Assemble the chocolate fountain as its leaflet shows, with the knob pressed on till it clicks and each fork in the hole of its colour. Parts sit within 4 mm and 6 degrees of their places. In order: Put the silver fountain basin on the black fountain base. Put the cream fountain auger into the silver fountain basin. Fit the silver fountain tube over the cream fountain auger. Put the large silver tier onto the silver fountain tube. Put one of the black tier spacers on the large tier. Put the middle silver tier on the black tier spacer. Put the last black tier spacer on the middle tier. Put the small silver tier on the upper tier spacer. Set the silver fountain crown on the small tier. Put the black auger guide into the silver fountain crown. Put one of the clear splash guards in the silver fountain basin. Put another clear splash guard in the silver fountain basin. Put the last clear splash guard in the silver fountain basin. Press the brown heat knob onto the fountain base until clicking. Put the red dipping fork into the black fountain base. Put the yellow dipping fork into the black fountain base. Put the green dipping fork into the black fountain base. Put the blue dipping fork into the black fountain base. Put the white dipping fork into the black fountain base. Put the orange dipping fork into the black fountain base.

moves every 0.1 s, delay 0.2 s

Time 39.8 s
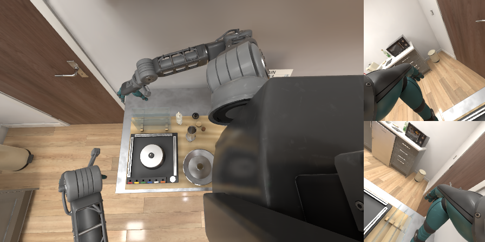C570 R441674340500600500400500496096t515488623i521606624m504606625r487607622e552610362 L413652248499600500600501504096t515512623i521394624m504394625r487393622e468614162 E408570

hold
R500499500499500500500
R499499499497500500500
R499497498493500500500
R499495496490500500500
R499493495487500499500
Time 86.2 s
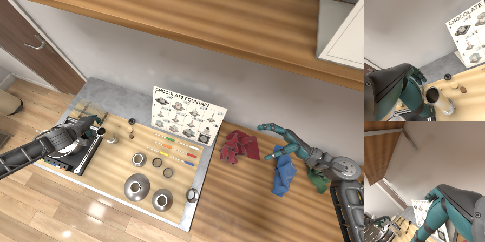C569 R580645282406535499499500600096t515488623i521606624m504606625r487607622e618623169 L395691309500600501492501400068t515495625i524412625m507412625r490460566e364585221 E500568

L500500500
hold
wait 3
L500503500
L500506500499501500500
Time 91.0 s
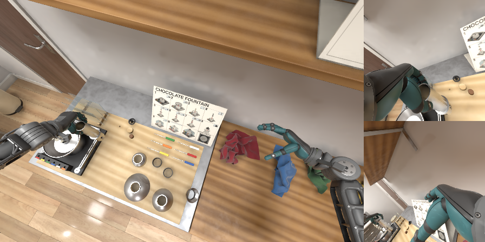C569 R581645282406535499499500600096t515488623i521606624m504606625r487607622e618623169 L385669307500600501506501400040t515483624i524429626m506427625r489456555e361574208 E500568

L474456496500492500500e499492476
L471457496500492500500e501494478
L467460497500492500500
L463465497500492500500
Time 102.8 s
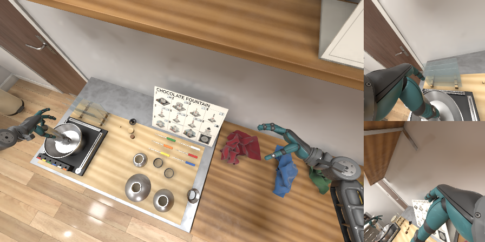C569 R580645282406534499499500600096t515488623i521606624m504606625r487607622e618623169 L343682308509599507523504403096t522501624i521403626m504352606r487436593e362581213 E500568

L563549470495518485500m500497497r500494505
L567548464495517484500r500496504e506530494
L541519471499513489500r499493504e503517486
L532512468498513491500r499494504e503513483
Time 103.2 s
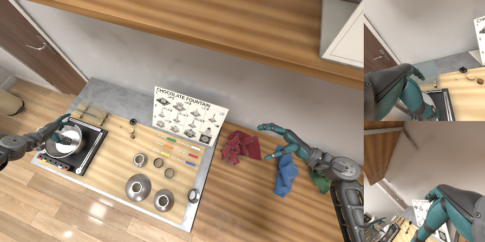C568 R581642282406535501501500600096t515488623i521606624m504606625r487607622e615620169 L366694303526596500495501400096t522501624i521403626m504347602r488431589e362588214 E500568

L538515466498513491500r499494504e504514482
L539515465498512492500r499493503e504515483
L536515467498512493500r500493503e506517483
L536515468498513492500r500493503e508521484
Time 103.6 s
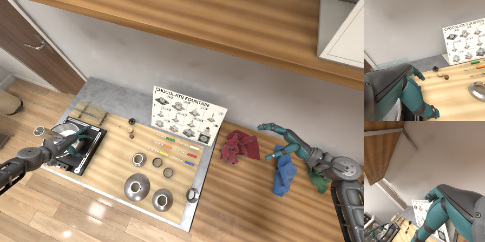C569 R579641283406535501501500600096t515488623i521606624m504606625r487607622e615619169 L382700289537592492477501403096t522501624i521403626m504347602r487425589e362593207 E500568

L538518469497513492500r500494502e509522489
L538519470496513492500r500495503
L538519472496514492500
L538520473496514493500r500497503
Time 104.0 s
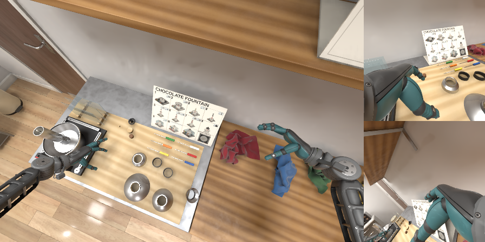C569 R579641283406535501501500600096t515488623i521606624m504606625r487607622e615619169 L398707274545587480459501409096t522501624i521403626m504347602r486417594e366602202 E500568

L539519472495514493500r500497503
L538518471495514493500
L537519471495513494500r500497503
L537519471495513494500t500501500r500497503
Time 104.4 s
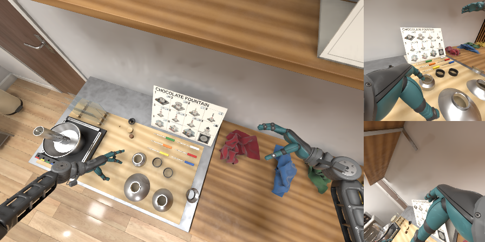C569 R579641283406535501501500600096t515488623i521606624m504606625r487607622e615619169 L413714263548581467442501418096t522501624i521403626m504347602r486413597e370609202 E500568

L534516475495512495500
L528513479495510496500r500497502e512514508
L520510485496507497500t500502500r500497502e509510508
L513507491498504498500r500497502
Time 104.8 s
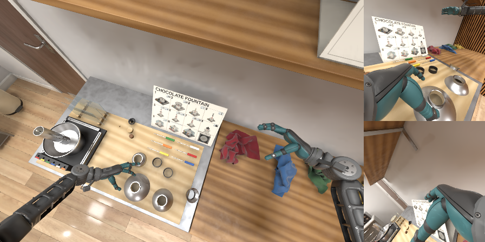C569 R579641283406535501501500600096t515488623i521606624m504606625r487607622e615619169 L428722250547574452428501431096t522502624i521403626m504347602r486409601e377619204 E500568

L506503495499502499500t500502500r499497502
Lt500502500r499497502
L500500500t500503500r500497502
Lr500497502
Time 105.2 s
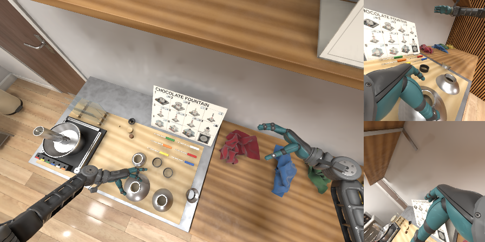C569 R579641283406535501501500600096t515488623i521606624m504606625r487607622e615619169 L435725245545571446423501436096t522504624i521403626m504347602r486406603e380622206 E500568

Lt500502499r500497502
Lt500502499r500496502
Lr500496501
Lr500496501
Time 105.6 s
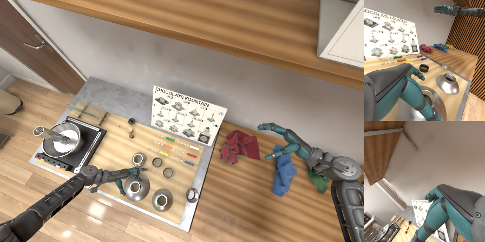C569 R579641283406535501501500600096t515488623i521606624m504606625r487607622e615619169 L435725245545571445423501437096t522507624i521403626m504347602r486401606e380622206 E500568

Lt499502500r500496501
Lr500496501
Lr500496501
L500503500r500496501
L500507501r499496501
L500512501r499496501
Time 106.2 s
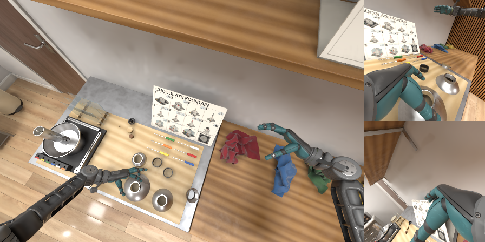C569 R579641283406535501501500600096t515488623i521606624m504606625r487607622e615619169 L435725245545571446423501436096t521510623i521403626m504347602r486394608e380622206 E500568

L500515500r499496501
L500514499r500496500
L500511500r500496500
L499506501r500496500
